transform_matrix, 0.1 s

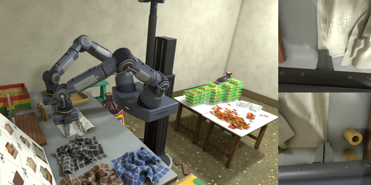R 598 -83 793, 0 1 -100, 100 -4 -1, 2. L 603 144 793, 0 0 -100, -100 5 0, 0. Base. Camera 837 997 1390, -57 -72 -39, -80 59 7
right matrix: 0.041 0.999 -0.005 0.598 0.999 -0.041 0.008 -0.083 0.008 -0.005 -1.000 0.793; gripper: 0.002
left matrix: -0.047 -0.999 -0.002 0.603 -0.999 0.047 0.001 0.144 -0.001 0.002 -1.000 0.793; gripper: 0.000
base: 0.000 0.000 0.000

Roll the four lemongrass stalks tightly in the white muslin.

right matrix: 0.041 0.999 -0.003 0.598 0.999 -0.041 0.001 -0.085 0.001 -0.003 -1.000 0.791; gripper: 0.003
left matrix: -0.047 -0.999 -0.001 0.603 -0.999 0.047 0.003 0.145 -0.003 0.001 -1.000 0.792; gripper: 0.001
